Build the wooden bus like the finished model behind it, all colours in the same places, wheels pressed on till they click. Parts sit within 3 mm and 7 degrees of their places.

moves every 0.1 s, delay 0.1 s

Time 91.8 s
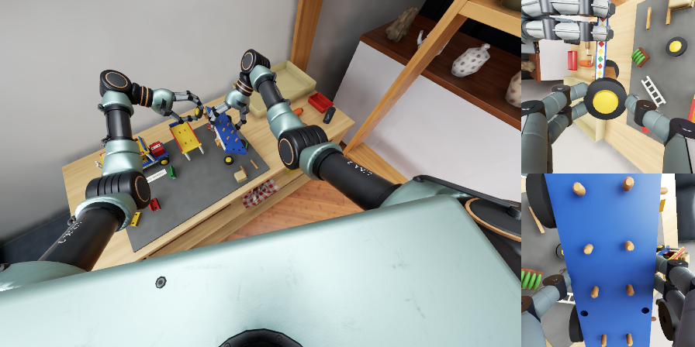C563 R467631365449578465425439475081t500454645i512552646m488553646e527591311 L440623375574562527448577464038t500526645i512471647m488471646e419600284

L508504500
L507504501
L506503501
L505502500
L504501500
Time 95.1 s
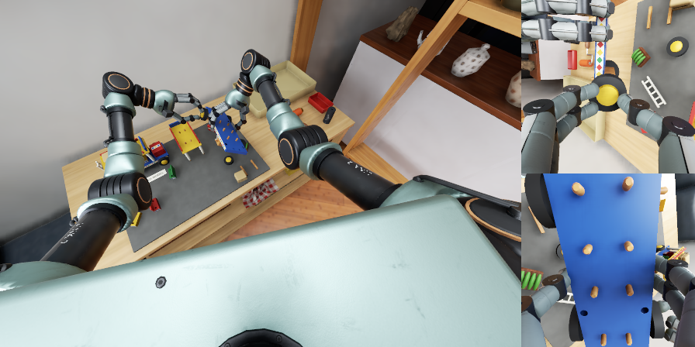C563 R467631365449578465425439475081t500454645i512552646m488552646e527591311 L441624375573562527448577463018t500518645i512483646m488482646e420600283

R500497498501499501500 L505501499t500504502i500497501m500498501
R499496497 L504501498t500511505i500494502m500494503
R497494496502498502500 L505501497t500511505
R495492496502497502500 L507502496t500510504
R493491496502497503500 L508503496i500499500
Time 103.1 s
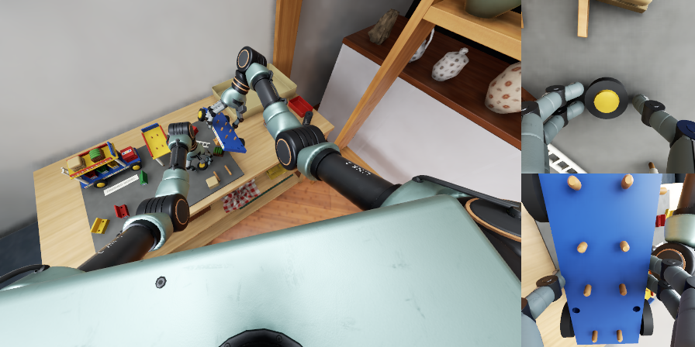C563 R464628363448578465428438469081t500447644i512546647m488545647e525590310 L430684353500600500422500437052t500535645i512466647m488466647e440613275

Lt500495500i500505500m500505500
L500499498t500495500i500505500m500505500
Lt500499500i500501500m500505500
Lt500499500i500501500m500501500
Lt500484495i500512497m500512497
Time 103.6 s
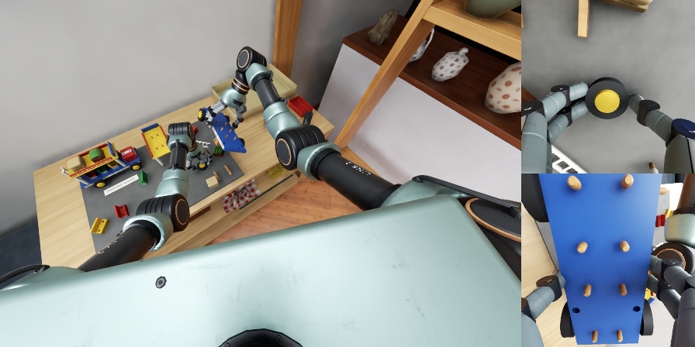C563 R464628363448578465428438469081t500447644i512546647m488545647e525590310 L430684353500600500422500437043t500531646i512470647m488470647e440613275

Lt500469488i500524493m500523493
Lt500461480i500532488m500531488
Lt500463482
L500499499t500463482i500533487m500532488
hold
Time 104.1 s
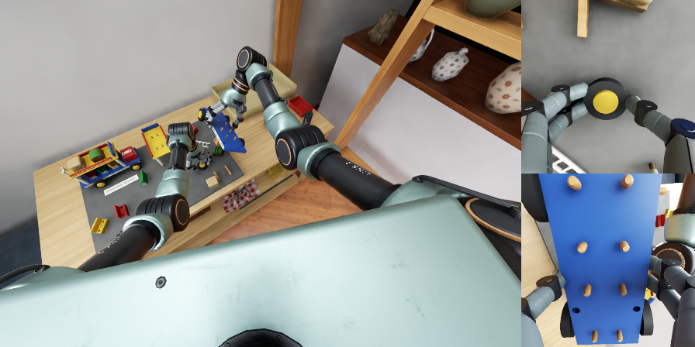C563 R464628363448578465428438469081t500447644i512546647m488545647e525590310 L430684353500600500422500437038t500526644i512471646m488471646e440613275

hold
L500493498501499500500
L501484497502498498500
L504471494504496494500
L507460491506494489500
L510450487509492484500
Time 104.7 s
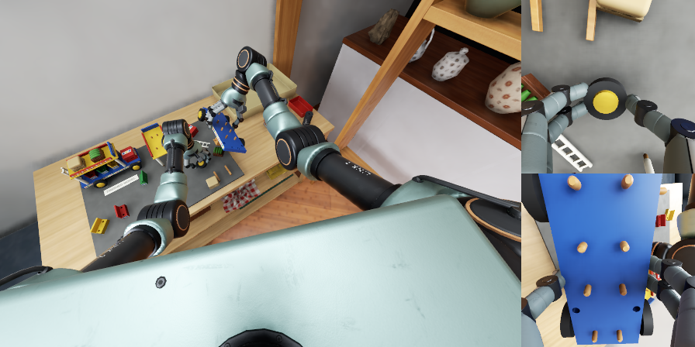C563 R464628363448578465428438469081t500447644i512546647m488545647e525590310 L431674352508600505426510433038t500526644i512471646m488471646e440617269

L513442485511492480500
L515439483512494478500
L517438483512497477500
L518438483512501477500
L519438483512504477500
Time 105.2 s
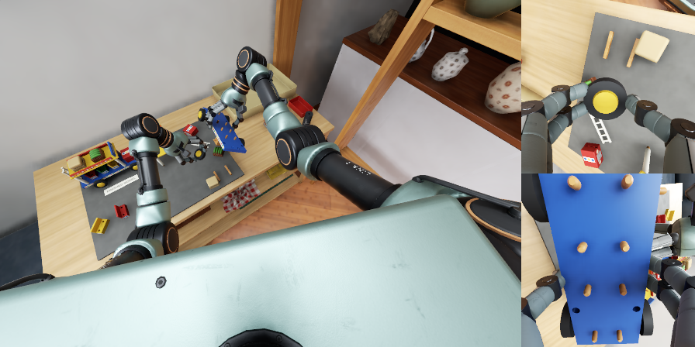C563 R464628364448578465428438469081t500447644i512546647m488545647e525590310 L438647345538589525441545432038t500526644i512471646m488471646e433623258

L521439484512508478500
L523440485511511479500
L524450488509513483500
L524462492507512487500
L521480498504509492500
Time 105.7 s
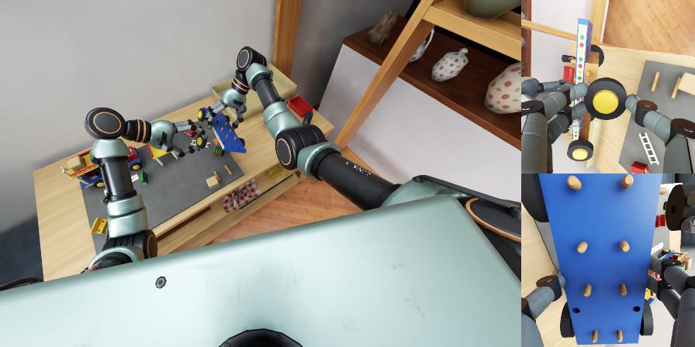C563 R464628364448578465428438469081t500447644i512546647m488545647e525590311 L450618338569565531452574452038t500526644i512471646m488471646e421623254

L517495501502505496500
L511501501
hold
hold
hold
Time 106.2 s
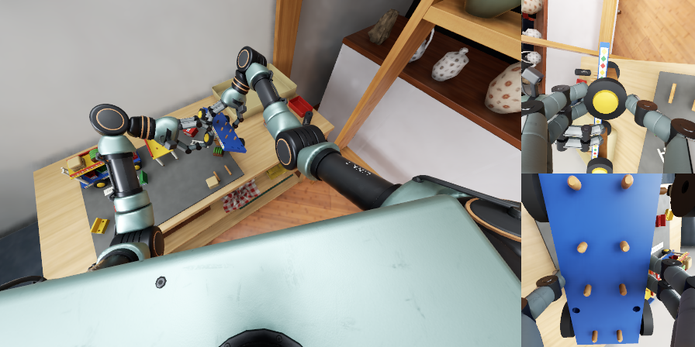C563 R464628364448578465428438469081t500447644i512546647m488545647e525590310 L456616338574561528453577457038t500526644i512471646m488471646e424623256

hold
hold
L501500500
hold
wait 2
L501500499501500499500
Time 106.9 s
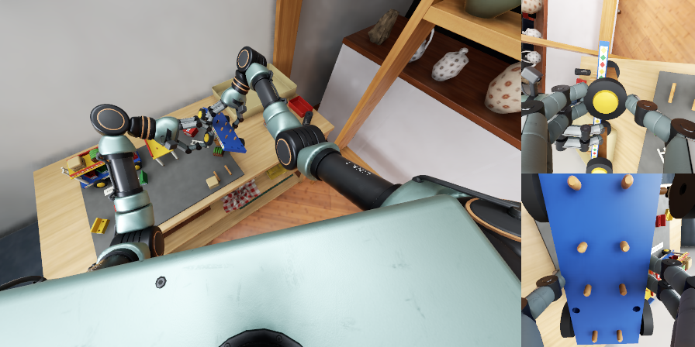C563 R464628364448578465428438469081t500447644i512546647m488545647e525590310 L456616339574561528453577457038t500526644i512471646m488471646e424623256

L501502499
L502504499501500499500
L504505500501500499500
L506505500501500499500
Rt500548490i500468493 L507504501
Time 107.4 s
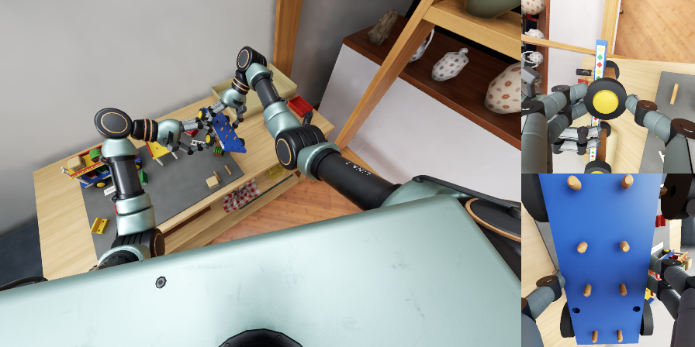C563 R464628364448578465428438469081t500447644i512546647m488545647e525590310 L457618339576559529455579459038t500526644i512471646m488471646e425623254

L507503501
L506503501
L505502501t500464483m500533487
L504502500
hold
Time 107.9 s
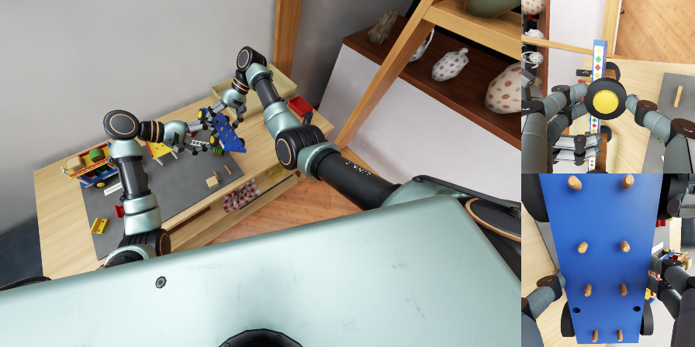C563 R464628364448578465428438469081t500448645i512546646m488545647e525590310 L459620340576558529455579459038t500527644i512471646m488471646e428624254

L502500499
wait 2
Lt500472489i500526491m500525492
Lt500490497i500509498m500509498
Lt500501500i500499500m500499500
Lt500502500i500498500m500498500
Lt500502500i500497500m500497500
Lt500503500i500496500m500496500
Lt500506500i500495500m500495500
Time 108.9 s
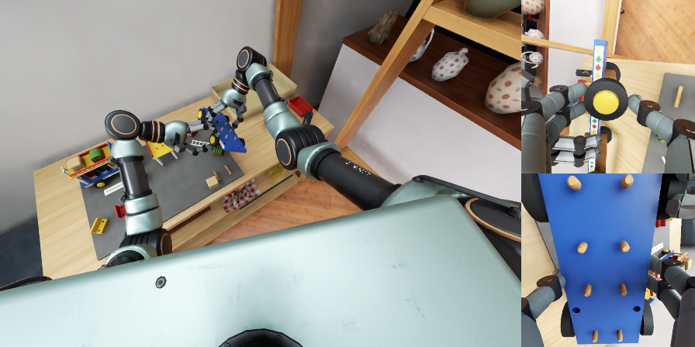C563 R464628364448578465428438468081t500448645i512546646m488545647e525590310 L460620340576558529455579459044t500530645i512469647m488469646e429624255

Lt500506501i500497500m500497500
hold
hold
hold
L498497498
L495495497
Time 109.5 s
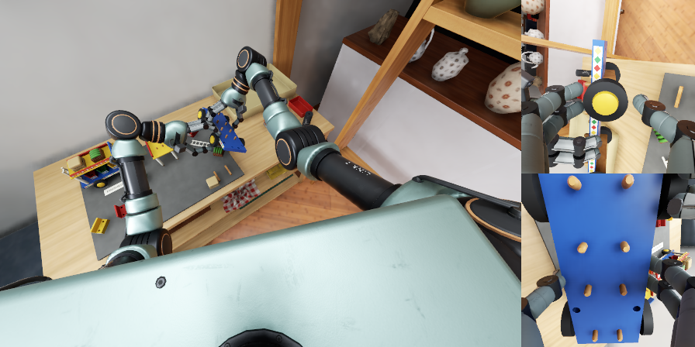C563 R464628364448578465428438469081t500448645i512546646m488545647e525590310 L460620340576558529455579459054t500536645i512465647m488465646e429624255

L493493496
L494493496t500496500i500504500m500504500
L495493496t500488500i500512500m500512500
L496494497500500501500t500488500i500512500
L498496498500500502500t500488500i500512500m500512500
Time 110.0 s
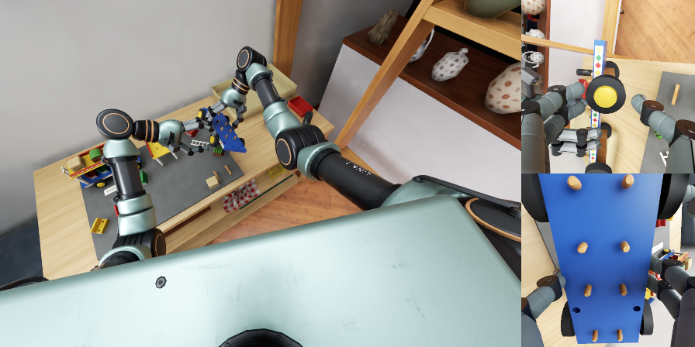C563 R464628364448578465428438469081t500448645i512546646m488545647e525590310 L457618339576559529455579459046t500532646i512469647m488469646e425624254

L500497498t500496499i500503499m500503499
L501498499500499502500t500484494i500512496m500512496
L502499499t500498500i500502500m500502500
L503500500t500487496i500510498m500510498
L503501499t500504503i500498502m500498502
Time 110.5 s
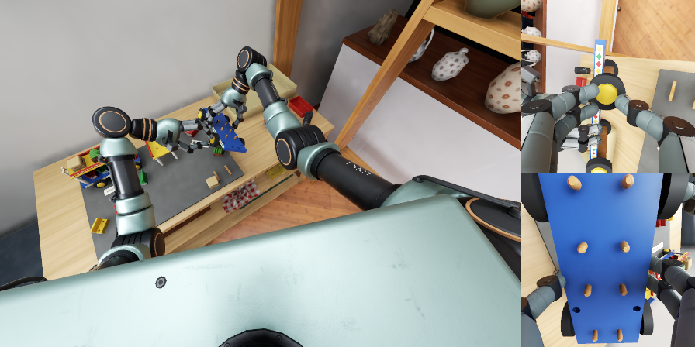C563 R464628364448578465428438469081t500448645i512546646m488545647e525590310 L456617339574561530453578458015t500515643i512483645m488483644e425623255

L504501500t500494498i500505499m500505499
L504502500t500506503i500497502m500497502
R500497498 L504502501
R499496497499501500500 L502502502t500506502
R496494496498502499500 L502502503t500504501i500497501
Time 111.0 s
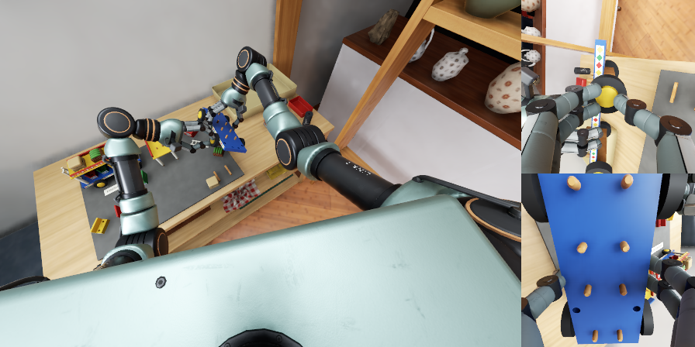C563 R464628364449578465428439469081t500448645i512546646m488545647e525590310 L457618340574561529453578458015t500516645i512484646m488484646e427624255

R494492495498503499500 L503504505t500504501m500498501
R492490495498504499500 L505505506i500496501m500497501
R491490494497504500500 L506506506t500503501
R491490493496503500500t500549490i500469495 L506506505m500495502
R491490493496503500500 L506506505i500495502m500494503
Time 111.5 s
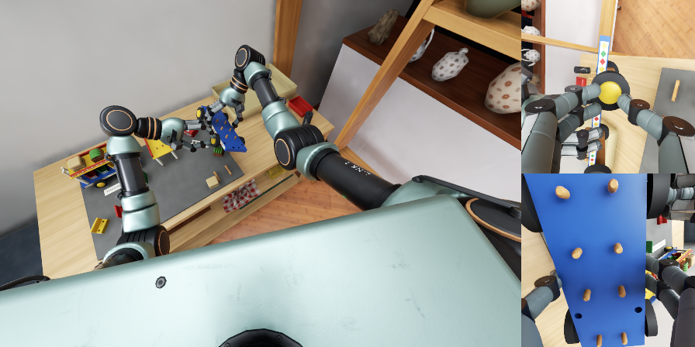C563 R463627364449579466425440472081t500444644i512542646m488543647e524590310 L457619341574561529452578459017t500519645i512484646m488486645e428623256

Lm500493503
R492491493 Lt500499500i500498501m500497502
Lt500494498i500502500m500500501
Lt500495498i500501500
L506504502
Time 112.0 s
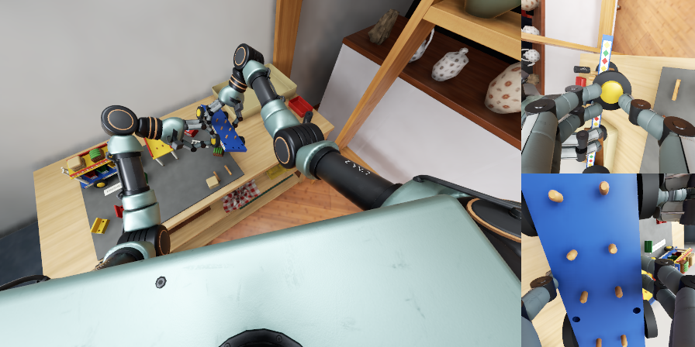C563 R462627364450579466425440473081t500441644i512538647m488540647e524589311 L457619342574561529452577459017t500520645i512485645m488487644e428623257

L502501500500500500500t500497499i500498501m500497502
L499497496t500501500i500494501m500493502
L497495494t500504501i500491502m500490503
L496494493i500491502m500489503
L496493492t500505501i500492502m500489503
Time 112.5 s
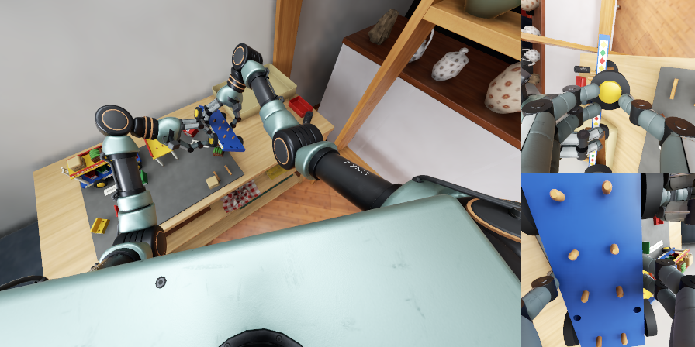C563 R461626362449578465425439473081t500443644i512540647m488542647e523589310 L456618340573561530452577459022t500522645i512482645m488484645e425623256

Rt500551490i500471493m500469493 L495491491i500493501m500490502
Rt500549491i500469493m500467493 L493492493501499502500t500501500i500496501m500492502
L489492495502496504500i500500501m500498500
R501498498500501500500 L481491499504492508500t500499500i500502500m500502500
L473488501506488512500m500504499
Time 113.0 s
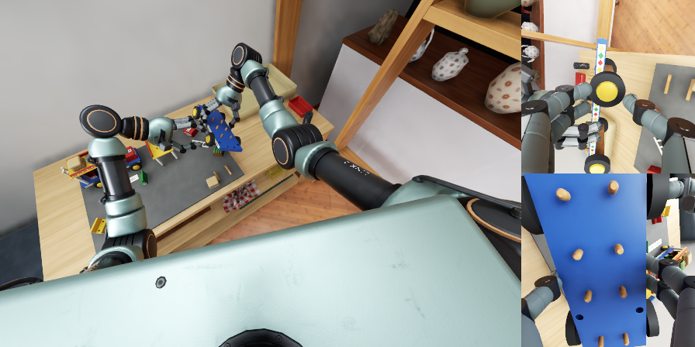C563 R460625362448578465425439476081t500446644i512543647m488545647e523589310 L451614338570563533451576458034t500525646i512475647m488473647e420622254

L464486503509484516500
L459485504511481520500
L455484505513479522500
L455485506514480523500
R502498499 L456486507514481523500
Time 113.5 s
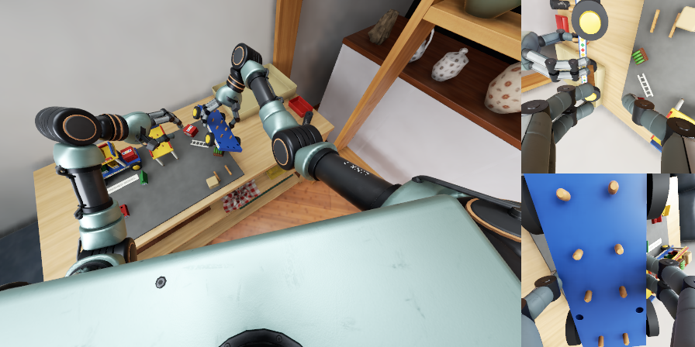C563 R460625362448578465424439476081t500446644i512543647m488545647e523589310 L430608341533571562441567454031t500524646i512476647m488477646e410621248

L457486507514482524500
L456486507515482525500
L457487507515483525500
L462489506513486522500
L469491505511488519500
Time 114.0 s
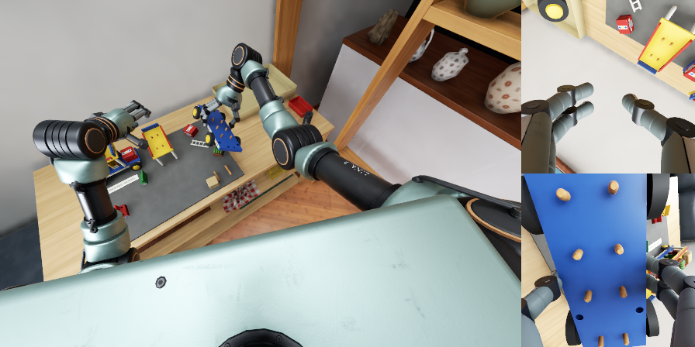C563 R460625362448578465424439476081t500446644i512543647m488545647e523589310 L406601346483556581431552450030t500524645i512476647m488477646e413624243

L477494504508491514500
L487496502505495509500
L494497500
L499498499501499502500
hold
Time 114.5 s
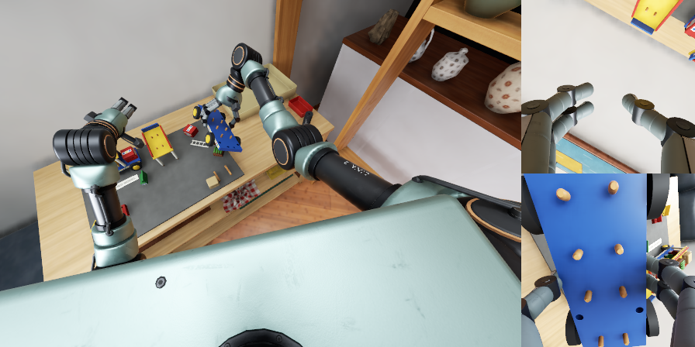C563 R460625362448578465424439476081t500446644i512543647m488545647e523589310 L396598348466543584428544447030t500524646i512476647m488477646e417626239

hold
hold
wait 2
L502499499
hold
hold
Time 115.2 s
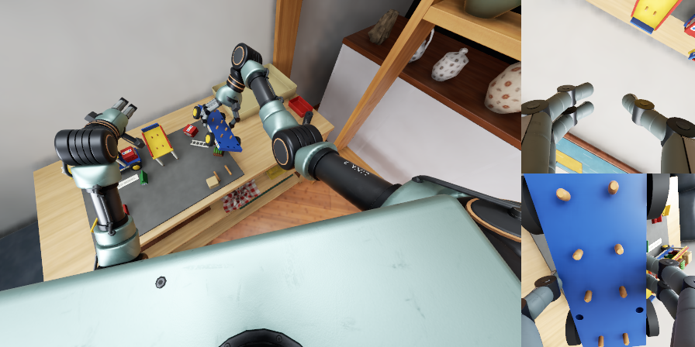C563 R460625362448578465424439476081t500446644i512543647m488545647e523589310 L397598348465543583428544447030t500524645i512476647m488477646e418626240

hold
B500500502
B500499508
B501497516
B501496526
B501495535
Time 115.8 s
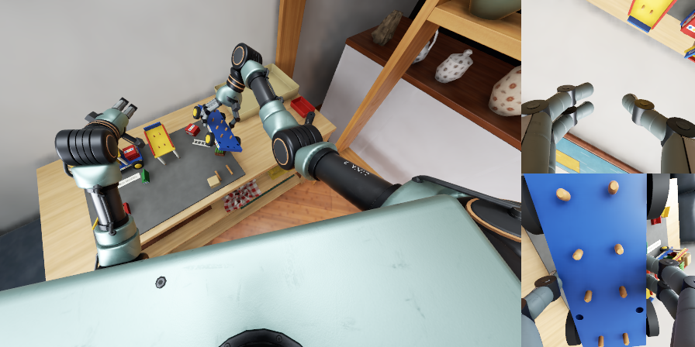C563 R460625362448578465424439476081t500446644i512543647m488545647e523589310 L397598348465543583428544447030t500524645i512476647m488477646e418626240

B501494543
B502493550
B502492558
B502491566
B502490571
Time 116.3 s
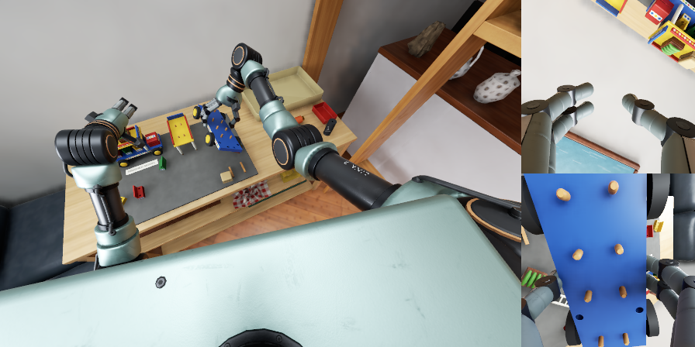C563 R460625362448578465424439476081t500446644i512543647m488545647e523589310 L397598348465543583428544447030t500524646i512476647m488477646e418626240

B503489576
B503488580
B503488583
B503488586
B504488587
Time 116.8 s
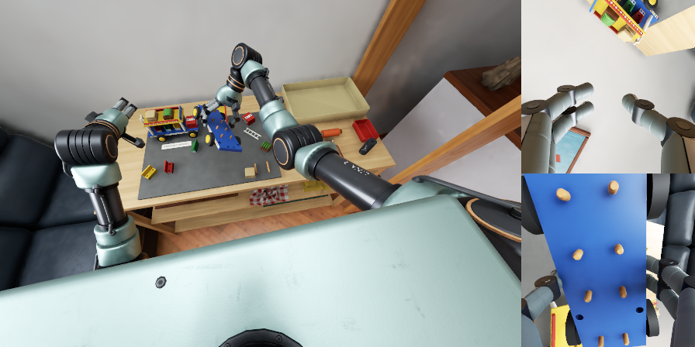C563 R460625362448578465424439476081t500446644i512543647m488545647e523589310 L397598348465543583428544447030t500524645i512476647m488477646e418626240

B504488586
B504488588
B503488585
B503488584
B503489580
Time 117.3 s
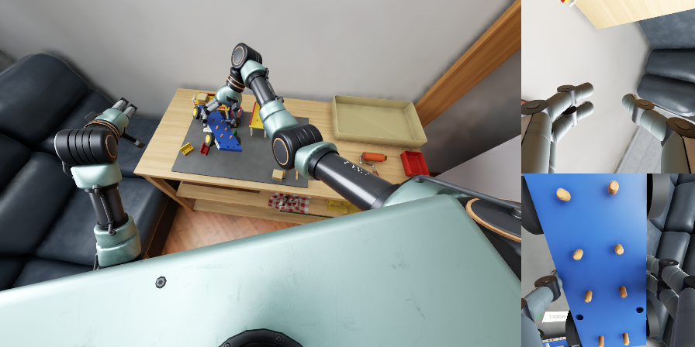C563 R460625362448578465424439476081t500446644i512543647m488545647e521589311 L397598348465543583428544447030t500524645i512476647m488477646e418626237

B503490574
B502490570
B502491564
B502492556
B502493549
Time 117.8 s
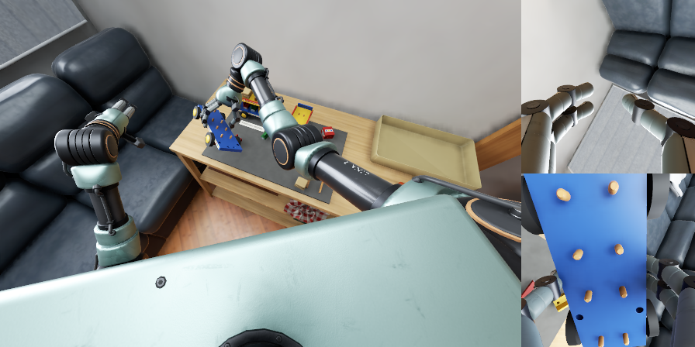C563 R460625362448578465424439476081t500446644i512543647m488545647e521589311 L397598348465543583428544447030t500524645i512476647m488477646e418626238

B501494541
B501495533
B501497524
B501498515
hold
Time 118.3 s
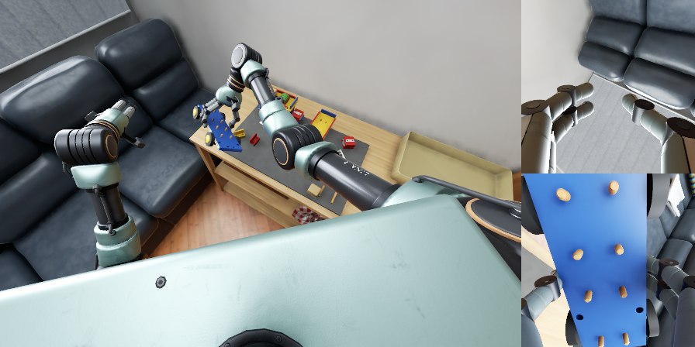C563 R460625362448578465424439476081t500446644i512543647m488545647e523589310 L397598348465543583428544447030t500524645i512476647m488477646e418626240

hold
hold
hold
hold
R502499499
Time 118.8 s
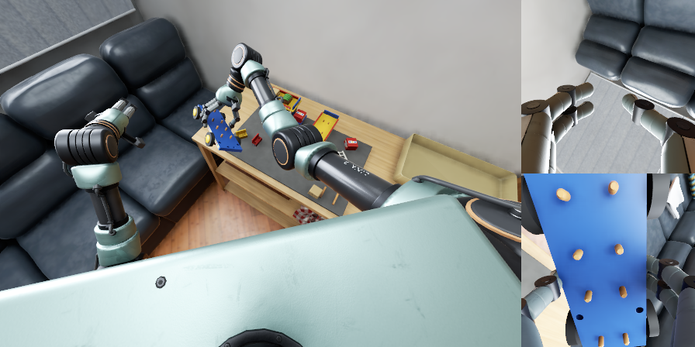C563 R460625362448578465424439476081t500446644i512543647m488545647e523589310 L397598348465543583428544447030t500524645i512476647m488477646e418626240

R507502499502499500500
R514506499504498499500
R526513498508496497500
R537520498511494495500
R547527499513492493500
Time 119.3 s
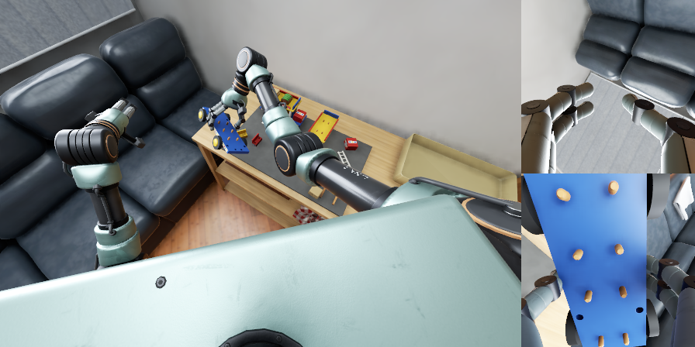C563 R467630362452582469424443468081t500446644i512543647m488545647e524593308 L397598348465543583428544447030t500524645i512476647m488477646e418626240

R552531500514490492500
R554533499514489490500
R554534499514488489500
R551533500512487489500
R552535500511486487500
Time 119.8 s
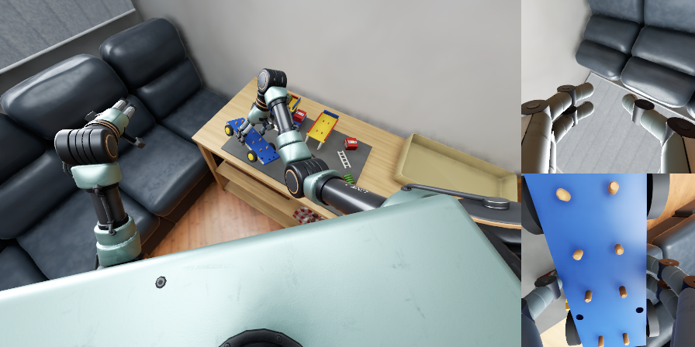C563 R493647363470594484425466443081t500446644i512543647m488545647e532608299 L397598348465543583428544447030t500524645i512476647m488477646e418626240

R551535500510486486500
R549536499509486486500
R544535499507487487500t500546491i500466493m500465493
R535532499504489489500
R522525499502493493500
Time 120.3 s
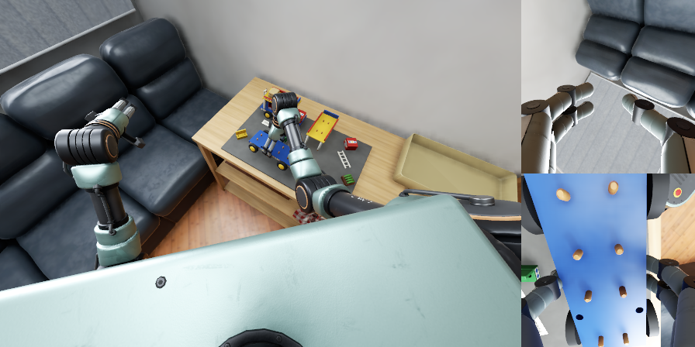C563 R518666364495600494437492423081t500446644i512543647m488545647e540617291 L396598348465543583428544447030t500524645i512476647m488477646e418626240

R511517500502496497500
R503507499501499499500
hold
R499498499
hold
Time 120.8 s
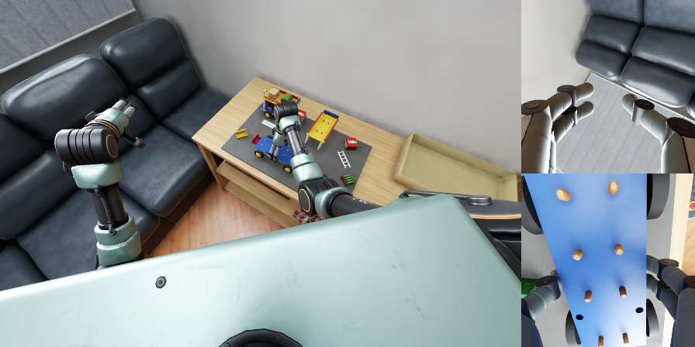C563 R523673364500600495440496420081t500446644i512543647m488545647e542619289 L397598348465543583428544447030t500524645i512476647m488477646e418626240

hold
hold
hold
R500498499
R499498499
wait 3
R501500499501500501500
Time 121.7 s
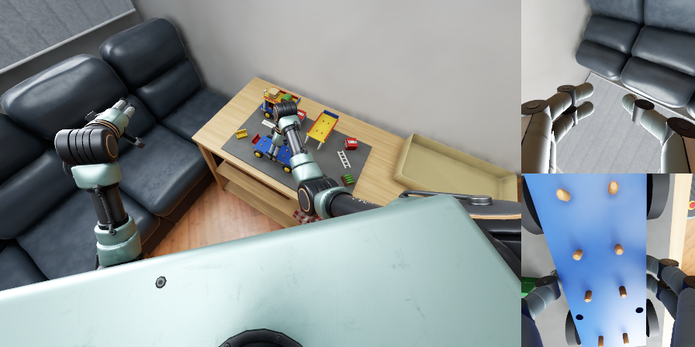C563 R522673364500600495440496420081t500446644i512543647m488545647e542619289 L397598348465543583428544447030t500524645i512476647m488477646e418626240

R501503499502500501500
R501506499502500501500
R501506499502501501500
R501507499501501501500
R501507499
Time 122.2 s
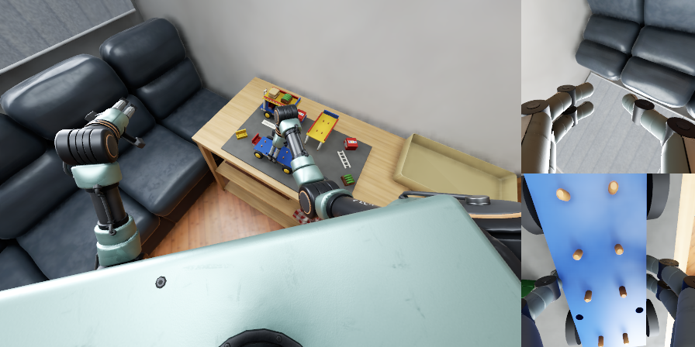C563 R522676364498600498440497420081t500446644i512543647m488545647e542620288 L397598348465543583428544447030t500524645i512476647m488477646e418626240

R500505499
R500503499
R500501499
R501501499
hold
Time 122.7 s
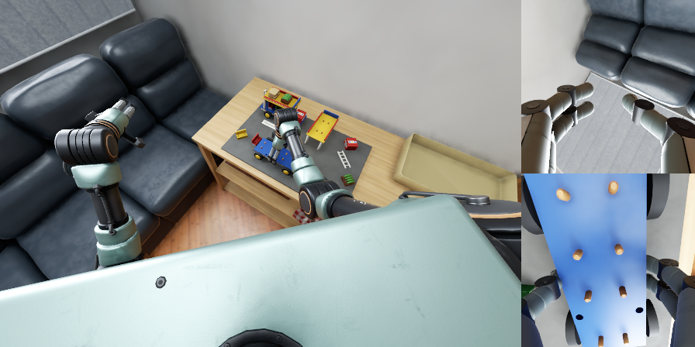C563 R522678364498600498440497420081t500446644i512543647m488545647e543620288 L397598348465543583428544447030t500524645i512476647m488477646e418626240

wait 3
Rt500524499i500483498m500482498
Rt500501500i500499500m500499500
Rt500498500i500501500m500501500
Rt500497500i500502500m500502500
Rt500497500i500503500m500503500
Rt500495500i500510500m500508500
R500500499t500497501i500511500m500509500
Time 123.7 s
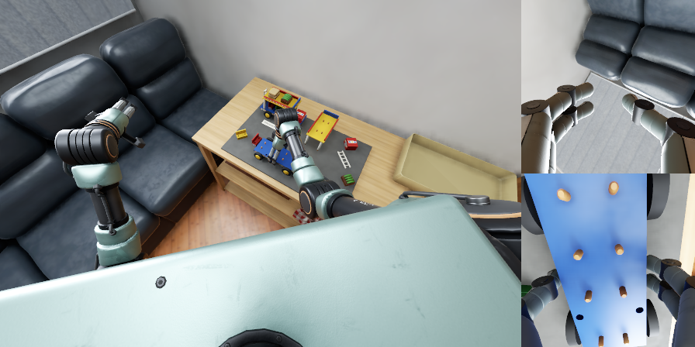C563 R522679364498600498440497420088t500442644i512546647m488548647e543620288 L397598348465543583428544447030t500524645i512476647m488477646e418626240

Rt500500501i500508500
Rt500503501m500503500
hold
R501495499
R501489499
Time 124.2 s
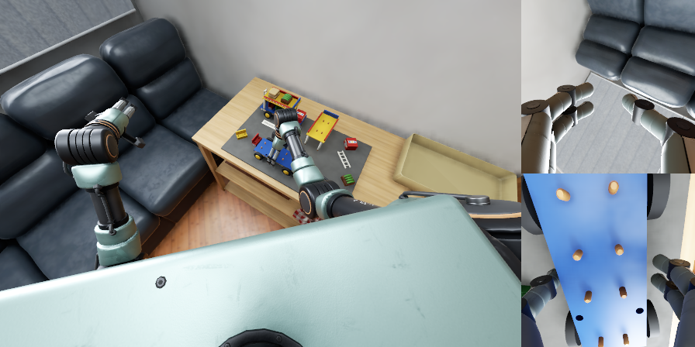C563 R522678364498600498440497420097t500442645i512556647m488556647e543620288 L397598348465543583428544447030t500524645i512476647m488477646e418626240

R505479500500501500500t500510501i500493500m500492500
R512467502501503500500t500513501i500489500m500489500
R526461505501506500500t500512500i500489500m500489500
R542463508502510501500i500489500m500489500
R554470511502514501500i500496500m500495500
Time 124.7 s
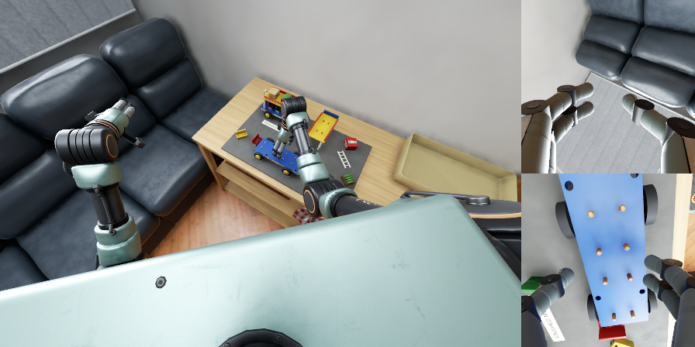C563 R529665366498600499435498424075t500454646i512546647m488546647e546620289 L397598348465543583428544447030t500524645i512476647m488477646e418626240

R561476512502516501500t500503500i500496500m500495500
R563481513503517501500t500498500i500496499m500497499
R563486513504517501500t500513499i500485498m500485498
R563490512504518501500t500504500i500497500m500497500
R563492512504518501500t500518497i500490499m500490499
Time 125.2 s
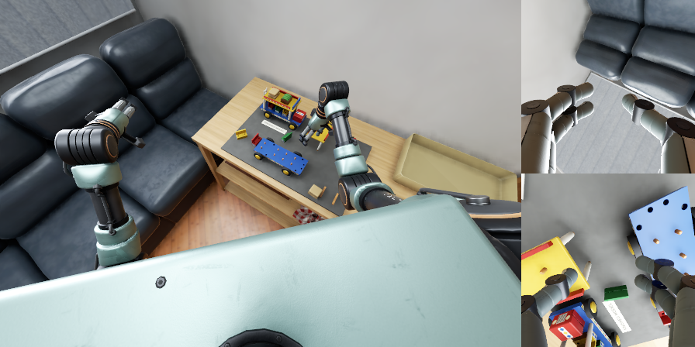C563 R560655372496600506416500446056t500461645i512535646m488534646e570617293 L396598348465543583428544447030t500524645i512476647m488477646e418626240

R563495512505518501500t500496500i500506501m500507501
R564498512505519501500
R563502512506519501500t500491501
R561505512507519501500
R561510511507519501500
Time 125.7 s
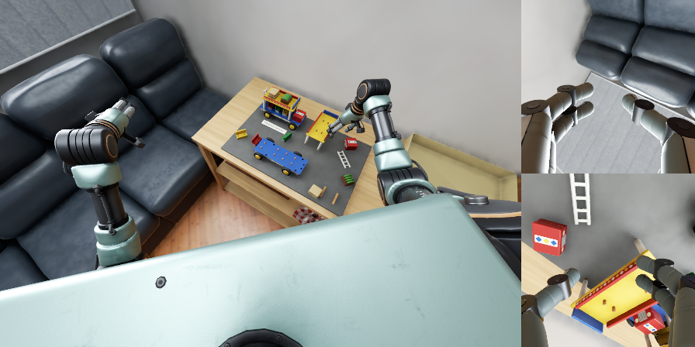C563 R592654380498599515403501476062t500459645i512539647m488539647e593609292 L396598348465543583427544447030t500524645i512476647m488477646e418626240

R557516511507519502500
R547524509506516501500
R533531506505511500500
R518532503503506500500
R506525500
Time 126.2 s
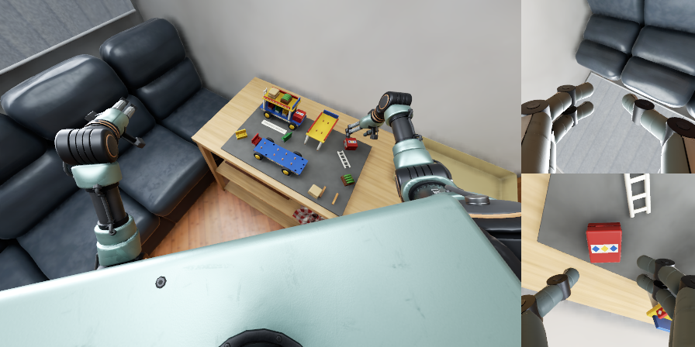C563 R616666385500597525400500503063t500459645i512539647m488540647e601603292 L396598348465543583427544447030t500524645i512476647m488477646e418626240

R500514499
R499505498501500499500
hold
hold
hold
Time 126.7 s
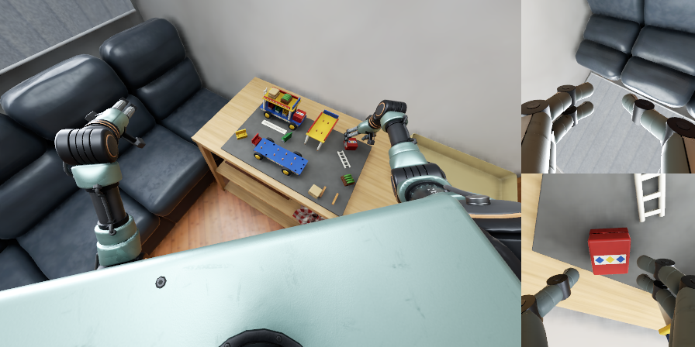C563 R617672385501597526400500504063t500459645i512539647m488540647e599604292 L396598348465543583428544447030t500524645i512476647m488477646e418626240

hold
hold
R498498499
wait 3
R499503499
R499509499
R498514498
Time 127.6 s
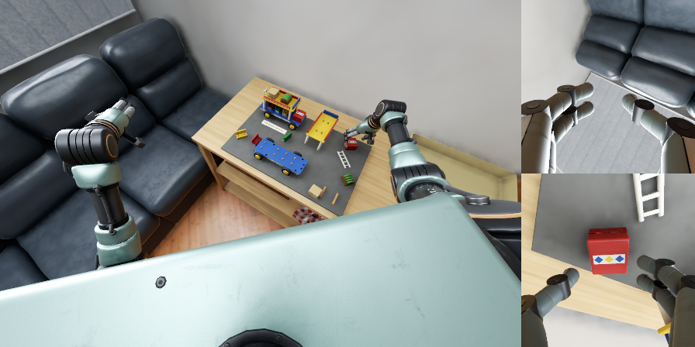C563 R617672385501597526400500504063t500459645i512539647m488540647e599604292 L396598348465543583428544447030t500524645i512476647m488477646e418626240

R498516498
R499514498500500500500
R499510499t500504500i500496500m500496500
R499506499t500505500i500495500m500495500
R499503499t500505500i500495500m500495500
